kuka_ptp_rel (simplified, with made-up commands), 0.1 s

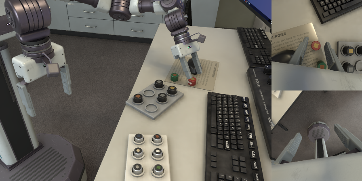R joints 117 16 -111 97 -74 24 169, 513 -86 178, 0 0 -100, 0 -100 0, 104. L joints 54 47 -24 57 -71 -26 56, 678 449 46, 56 -15 -82, -26 -97 0, 49. Torso joints 687. Camera 1004 -356 579, -50 64 -59, 79 61 0

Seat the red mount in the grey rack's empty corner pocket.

L: PTP_REL {A1 0.05, A2 -0.06, A3 -0.04, A4 -0.06, A5 0.03, A6 -0.03, A7 -0.01}
